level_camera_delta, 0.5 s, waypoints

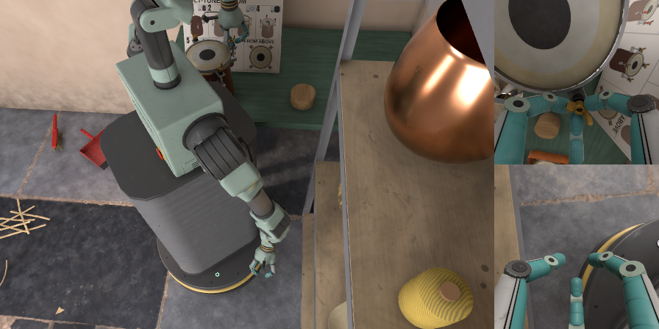R -1 1506 393, -15 91 -39, -74 15 65, 36, tips 0 -26 146, 22 13 147, -22 13 147. L -91 848 1070, 0 100 -1, -61 0 79, 17, tips 0 20 133, 12 -9 133, -12 -8 133. Base. Camera 1839, -4 85 53, 100 4 0

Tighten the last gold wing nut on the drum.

R500500500500500500501t500500501i501500500m500500500 L495500500500649500483t500488493i486510489m513508490 B500500500
